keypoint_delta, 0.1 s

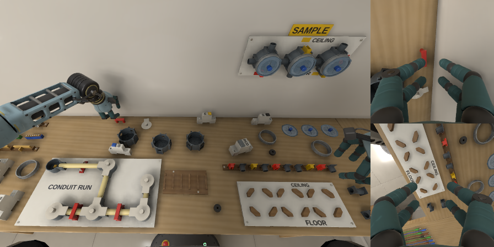R 440 405 170, 0 100 0, 35 0 94, 49, tips 18 -33 131, 19 33 131, -19 33 131, -19 -33 131. L -326 533 489, 0 93 38, -3 -38 93, 22, tips 18 19 131, 19 -19 131, -19 -19 131, -19 19 131. Base. Head 0 52. Camera 1477, 0 79 61, 100 0 0

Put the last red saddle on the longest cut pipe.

R500500500499500496502500504t500500500i500500500m500500500r500500500 L500542502501501496500497504t500500500i500500500m500500500r500500500 B500500500
